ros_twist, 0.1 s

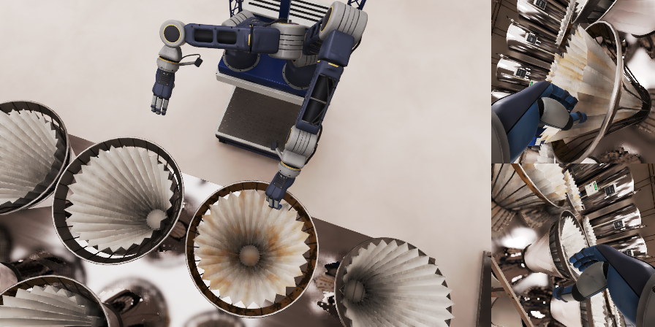R 641 -230 1111, 22 -24 -94, 96 21 17, 53, tips 12 6 104, 18 72 105, 4 72 105, -10 72 102. L 803 196 1024, 28 18 -94, -91 35 -20, 7, tips 13 -27 105, 17 -46 105, 3 -46 105, -11 -46 101. Camera 1039 190 1985, -32 -12 -94, -33 94 -1

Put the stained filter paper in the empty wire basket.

right_twist: {linear: {x: 0.000, y: 0.000, z: 0.000}, angular: {x: 0.00, y: 0.00, z: 0.00}}
right_gripper: {position: 0.053}
right_thumb: {thumb_x: 0.000, thumb_y: 0.000, thumb_z: 0.000}
right_index: {index_x: 0.000, index_y: 0.000, index_z: 0.000}
right_middle: {middle_x: 0.000, middle_y: 0.000, middle_z: 0.000}
right_ring: {ring_x: 0.000, ring_y: 0.000, ring_z: 0.000}
left_twist: {linear: {x: 0.000, y: 0.002, z: -0.071}, angular: {x: 0.00, y: 0.00, z: 0.00}}
left_gripper: {position: 0.000}
left_thumb: {thumb_x: 0.000, thumb_y: 0.000, thumb_z: 0.000}
left_index: {index_x: 0.000, index_y: 0.000, index_z: 0.000}
left_middle: {middle_x: 0.000, middle_y: 0.000, middle_z: 0.000}
left_ring: {ring_x: 0.000, ring_y: 0.000, ring_z: 0.000}
